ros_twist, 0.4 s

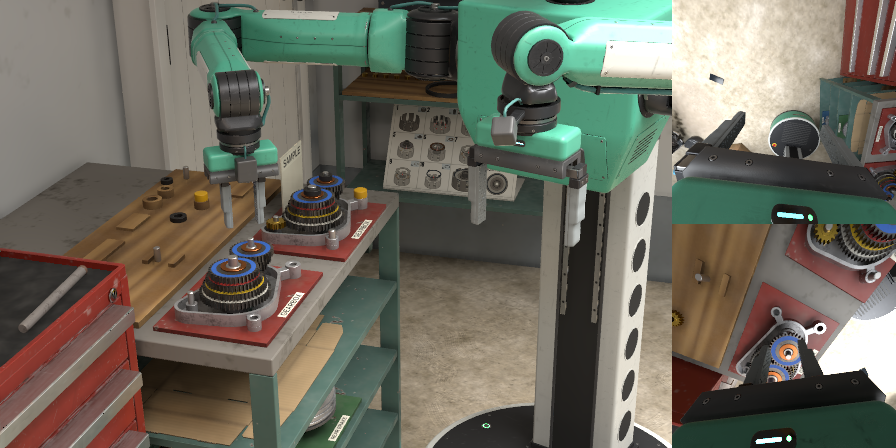R 513 -341 122, 0 -1 -100, -81 59 -1, 40. L 675 237 306, 0 0 -100, 0 -100 0, 110. Base. Camera 1765 771 836, -74 -55 -40, -58 81 -3

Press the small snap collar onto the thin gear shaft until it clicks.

right_twist: {linear: {x: -0.117, y: -0.198, z: -0.011}, angular: {x: 0.00, y: 0.00, z: 0.00}}
right_gripper: {position: 0.037}
left_twist: {linear: {x: -0.001, y: -0.001, z: 0.001}, angular: {x: 0.00, y: 0.00, z: 0.00}}
left_gripper: {position: 0.110}
cmd_vel: {linear: {x: 0.000, y: 0.000}, angular: {z: 0.000}}
